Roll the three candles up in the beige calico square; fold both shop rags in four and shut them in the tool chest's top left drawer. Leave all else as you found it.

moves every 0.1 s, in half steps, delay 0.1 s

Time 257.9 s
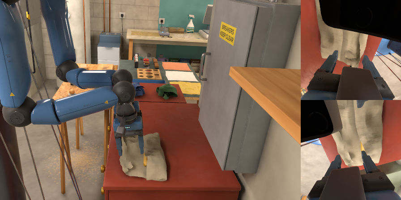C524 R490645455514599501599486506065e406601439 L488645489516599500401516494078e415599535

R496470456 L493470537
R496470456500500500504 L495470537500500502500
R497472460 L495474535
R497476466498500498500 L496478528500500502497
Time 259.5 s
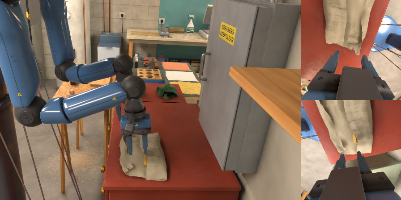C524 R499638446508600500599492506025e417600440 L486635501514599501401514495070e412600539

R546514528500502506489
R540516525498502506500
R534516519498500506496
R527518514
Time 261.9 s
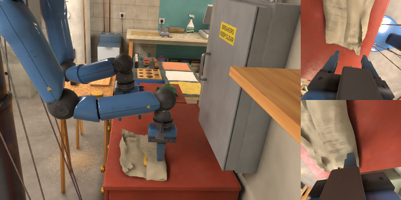C524 R516651455500600499600500505000e437595443 L486635501514599501401514495070e412600539

R494502498
R488500499
R486502499
R486502499
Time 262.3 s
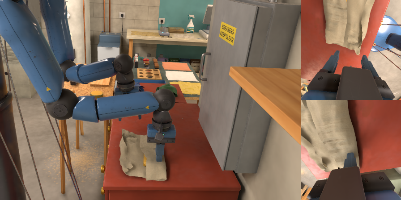C524 R515651455500600499600500505000e435596443 L486635501514599501401514495070e412600539

R486502499
R486502499
R486502499
R486502499
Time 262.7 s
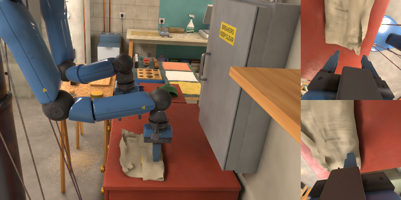C524 R512651455501600499600499505000e433596443 L486635501514599501401514495070e412600539

R486502499
R488504499
R492504499
hold
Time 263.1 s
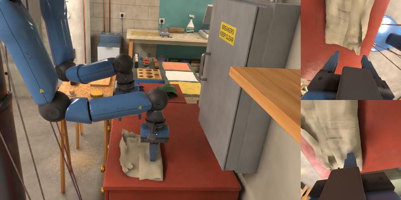C524 R510651455501600500600499505000e431597443 L486635501514599501401514495070e412600539

hold
R498504500
hold
L500500500500500500497
R496498500500500502500 L498502500500500502500
R494494498500500502510 L494506502500500504500
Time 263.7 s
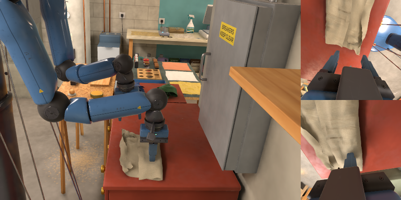C524 R509651455501600500600499505000e430597442 L486635501514599501401514495070e412600539

R492486497500500502506 L490510505500500506492
R488480495500500500511 L489512507501500510491
R477478492500500500500 L487514507499500510500
R469482486500500502521 L486514505499500508500
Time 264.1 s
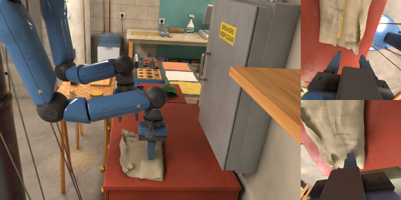C524 R507648454500600500600500505000e428598442 L484638502508600501400508495058e412600539

R464488483 L488514503500502506500
R463492483500500500532 L492512503500502504496
R460492481 L492510503498500504500
R460492481500500500511 L492510503498500504500
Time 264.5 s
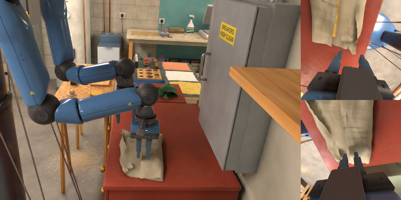C524 R499645450499600500600501505032e420600440 L481641503503600501400503495054e411600540

R464494483 L492510503500500504500
R471496486500500500503 L494508502500500504500
R479496492 L496506502
R488498495 L498502500500500502497
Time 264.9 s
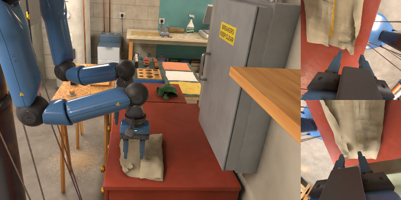C524 R492644447500600500600500505042e414600439 L480642503501600500400501495054e411600540

R496498496 L498502500
hold
R500500500
hold
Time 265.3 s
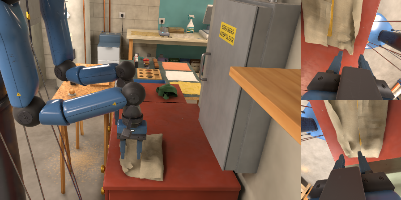C524 R491643446500600500600500505042e413601439 L480643503500600500400500495051e411600540

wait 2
R500502500 L500502500
R500506500 L500506500
R500514502 L500514500
R500520502 L500520500500500500497
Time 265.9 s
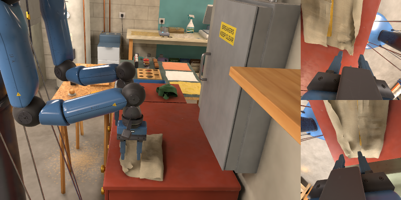C524 R491645446500600500600500505042e413601439 L480644503500600500400500495051e411600540

R500524502 L500524500
R500526502500500500497 L500528500
R500528502 L500530500
R500528502500500500497 L500530500
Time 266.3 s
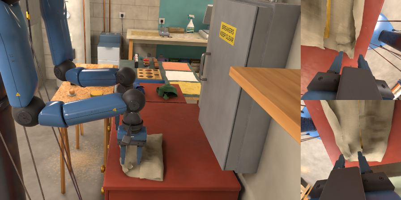C524 R491650447499600500600501505042e412601439 L480650503499600500400500495048e410600540

R500524502 L500526498
R500520502 L500522498
R500514502 L500514500500500498497
R500508502 L500508500
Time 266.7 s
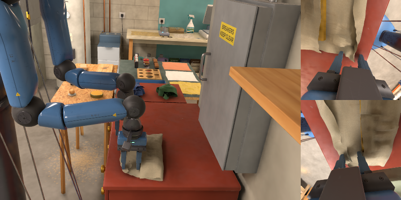C524 R491656447499600500600501505039e412601439 L480656503500600500400500495048e410600541

R500504500 L500504500
hold
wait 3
R498500500500500500495 L500498500500500500494
R496500500500500500490 L500498500500500500488
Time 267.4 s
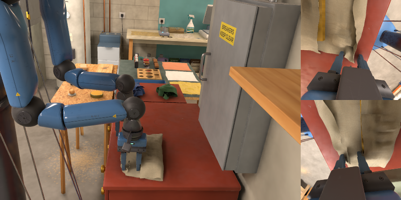C524 R491656447499600500600501505039e412601439 L480656503500600500400500495045e410600541

R494500500 L500500500
R494500500500500500490 L500500500500500500483
R494500498500500500494
R494500498500500500490 L500500500500500500493
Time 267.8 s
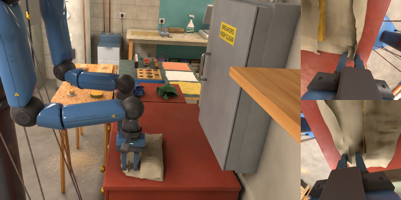C524 R490656447499600500600501505023e411601439 L480656503500600500400500495027e410600541

R496500500
R496500500500500500492 L500500500500500500494
R494500500
R494500498500500500496 L500498500500500500495
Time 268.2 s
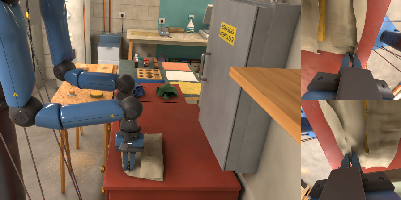C524 R489656447499600500600501505012e410601439 L480656503500600500400500495014e410600541

R496500498
R496500500500500500495 L500500500500500500495
R494500500 L500500500500500500495
R494500500
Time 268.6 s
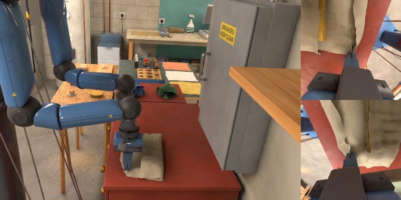C524 R488656447499600500600501505002e409601439 L480656503500600500400500495003e410600541

hold
hold
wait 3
R498496498 L498498500
R496494496 L498494500
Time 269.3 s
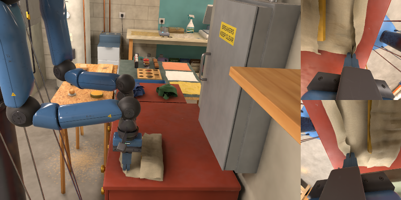C524 R487656447499600500600501505002e408601439 L480656503500600500400500495003e410600541

R494490495 L498488500
R491486491 L496484500
R489482489 L494480500
R489478489 L496476500
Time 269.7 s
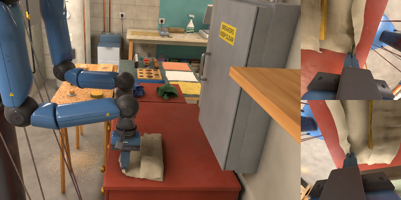C524 R485653445499600500600501505002e406601439 L479653503500600500400500495003e409600541

R491478489 L500476500
R495478490 L502476502
R501478492 L508478501
R507478491 L512478503
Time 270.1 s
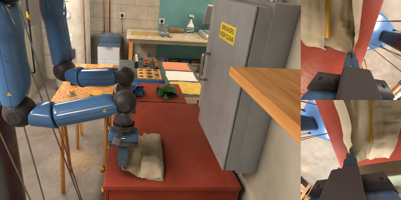C524 R484648443499600500600501505002e406601439 L480648503500600500400500495003e410600541

R511478491 L514478503
R513478493 L514478503
R514478495 L516478503
R511478493 L516478503
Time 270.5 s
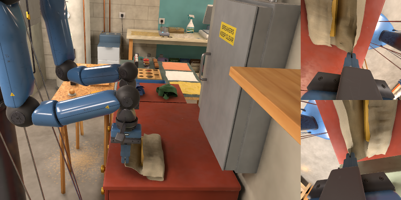C524 R487644442499600500600501505002e408601439 L483643504500600500400500495003e412600540

R509480493 L514480503
R510482495 L512482503
R508488497 L508486503
R504492498 L504492502
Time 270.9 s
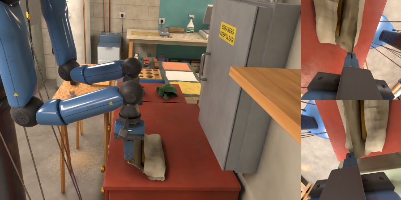C524 R489640441499600500600501505002e412601439 L486639505500600500400500495003e416599538

hold
hold
hold
R502498500 L502498500
R506496500 L506496500
